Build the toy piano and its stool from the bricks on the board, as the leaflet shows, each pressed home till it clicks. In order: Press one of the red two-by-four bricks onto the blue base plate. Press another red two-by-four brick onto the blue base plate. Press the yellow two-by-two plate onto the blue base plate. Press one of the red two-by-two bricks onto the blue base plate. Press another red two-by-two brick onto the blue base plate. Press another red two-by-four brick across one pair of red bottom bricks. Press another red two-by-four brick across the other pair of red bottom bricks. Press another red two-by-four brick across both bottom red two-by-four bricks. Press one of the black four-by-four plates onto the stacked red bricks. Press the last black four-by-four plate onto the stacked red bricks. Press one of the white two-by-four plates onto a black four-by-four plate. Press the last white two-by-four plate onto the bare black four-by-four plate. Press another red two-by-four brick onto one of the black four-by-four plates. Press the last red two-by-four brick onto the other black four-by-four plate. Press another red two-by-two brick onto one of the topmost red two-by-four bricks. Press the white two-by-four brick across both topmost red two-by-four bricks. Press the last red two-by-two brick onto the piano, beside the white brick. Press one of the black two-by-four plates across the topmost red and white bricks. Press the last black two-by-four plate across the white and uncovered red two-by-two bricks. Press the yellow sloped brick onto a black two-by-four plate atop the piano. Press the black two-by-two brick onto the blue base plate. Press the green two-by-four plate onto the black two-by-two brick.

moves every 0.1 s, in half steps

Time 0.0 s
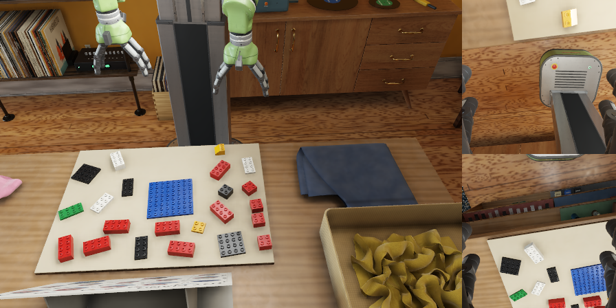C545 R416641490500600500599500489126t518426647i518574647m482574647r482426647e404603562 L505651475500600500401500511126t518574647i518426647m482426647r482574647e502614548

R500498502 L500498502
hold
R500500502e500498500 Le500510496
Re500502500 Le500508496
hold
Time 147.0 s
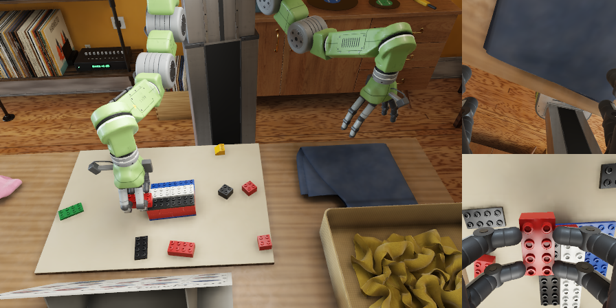C545 R439679396499600499491501600026t519478630i518520631m482520631r482479631e447632472 L597669454500600500409500458126t518574647i518426647m482426647r482574647e557630515

R550508521
R532506515
R517502508500498498500
R507500505i500492496
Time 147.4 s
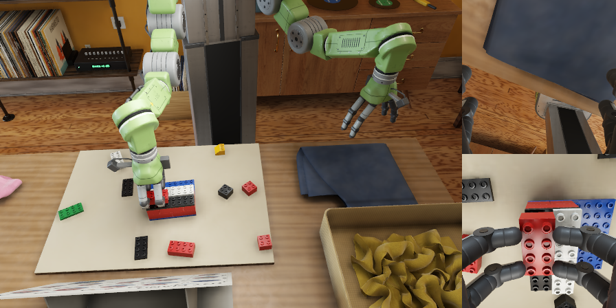C545 R447681399499600500489500599026t519478630i518520631m482520631r482479631e449634475 L597669454500600500409500458126t518574647i518426647m482426647r482574647e557630515

hold
hold
hold
R500506500500502498500
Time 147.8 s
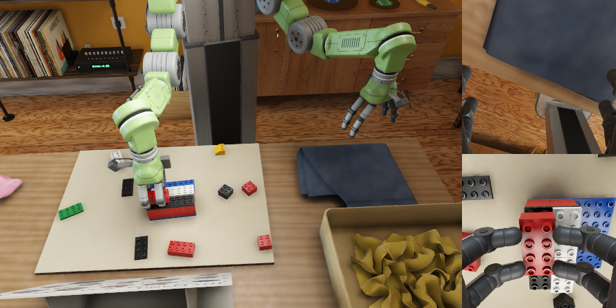C545 R448681399500600500488500599026t519478630i518520631m482520631r482479631e449634475 L597669454500600500409500458126t518574647i518426647m482426647r482574647e557630515

R500514498
R500516500
R500512502
R498506504
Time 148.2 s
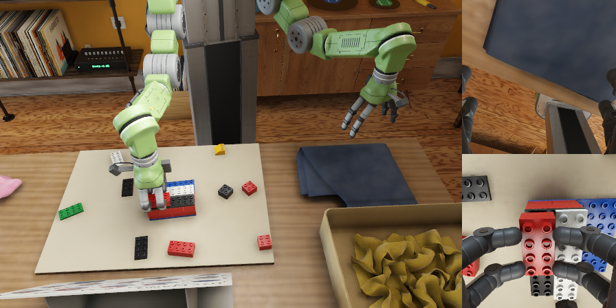C545 R448684399501600500489500599026t519478630i518520631m482520631r482479631e449635475 L597669454500600500409500458126t518574647i518426647m482426647r482574647e557630515

R499502506
R501502506
R500506504
R500516502
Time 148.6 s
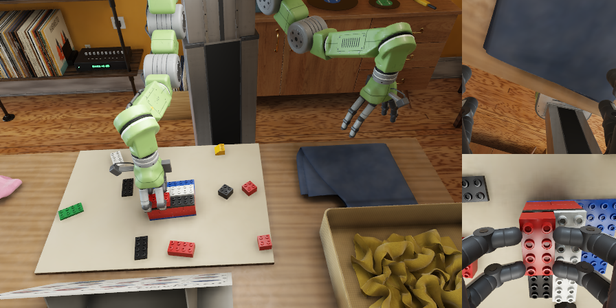C545 R448685399501600499489501599026t519478630i518520631m482520630r482479631e449636476 L597669454500600500409500458126t518574647i518426647m482426647r482574647e557630515

R500524502500500498500
R498534504i500490497m500490497r500510496
R499540506502502498500t500506498i500488496m500488496r500512495
R499536506502500502500t500507497i500486495m500487495r500514494
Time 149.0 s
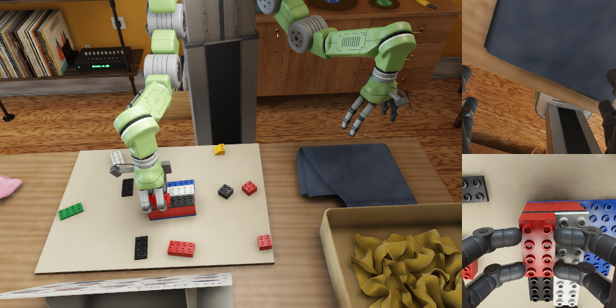C545 R448686399502600498489502599026t519478629i518520629m482521629r482479630e449637476 L598669455500600500409499458126t518574647i518426647m482426647r482574647e557630515

R501536506503500506500t500508497i500485495m500485495r500516494
Rt499509496i500484494m500484494r500517493
Rt499510496
Ri500483494
hold
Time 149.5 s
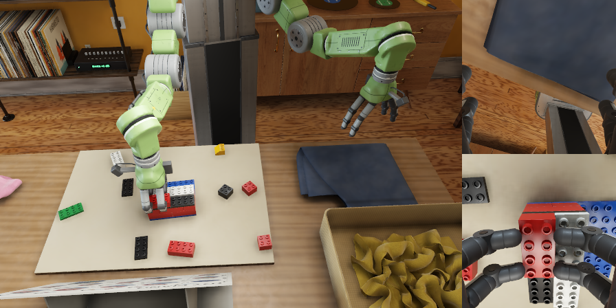C545 R448686399499600497489503599026t518478629i518520629m482521628r482479629e449637476 L598669455500600500409499458126t518574647i518426647m482426647r482574647e557631515

R501532506t500507497i500487496m500487496r500514495
R500518504506500499500t500503499i500495499m500495499r500505499
R500504502506500497500t500499500i500500501m500500501r500500501
R500500500t500499500i500501500m500501500r500499500
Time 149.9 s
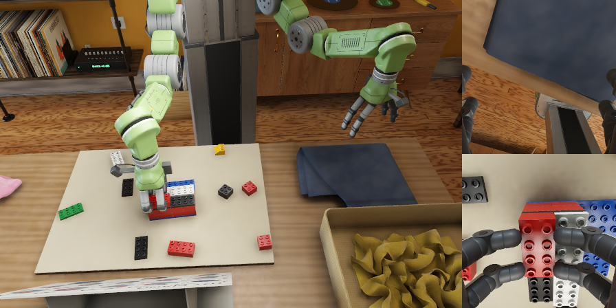C545 R448686399501600500489501599027t518478629i518520629m482521629r482479629e449636475 L597669454500600500409500458126t518574647i518426647m482426647r482574647e557631515

Rt500497500i500502500m500502500r500498500
R500500504t500497500i500503500m500503500r500497500
R500498504t500495500i500506500m500506500r500495500
R500492502t500496501i500506501m500506501r500495501
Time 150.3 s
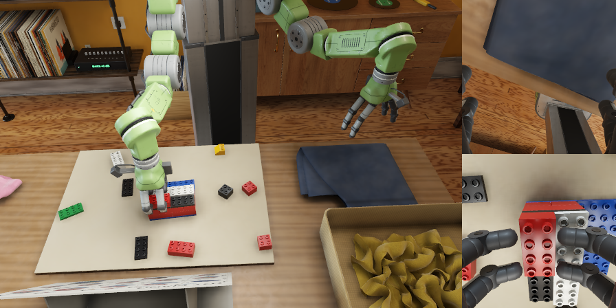C545 R448686399500600500489500599036t518473629i518525629m482525629r482475629e449636475 L597669454500600500409500458126t518574647i518426647m482426647r482574647e557630515

R500486500r500496501
R504478496i500503501m500502501
R509472485500504500500m500501501
R522472462500510500500i500501501
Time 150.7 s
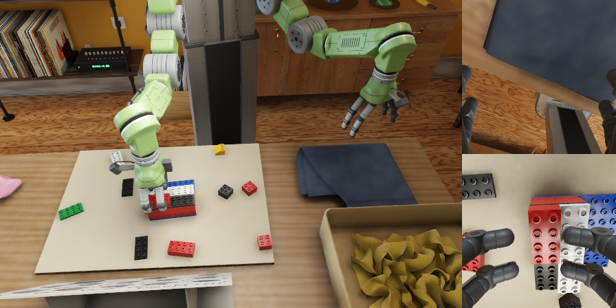C545 R449681397500600500491500600041t518471630i518528630m482528630r482472630e449634473 L597669454500600500409500458126t518574647i518426647m482426647r482574647e557630515

R538480436500516500500
R550502417500520500500r500499500
R555526408500524500500
R550538419498522500500
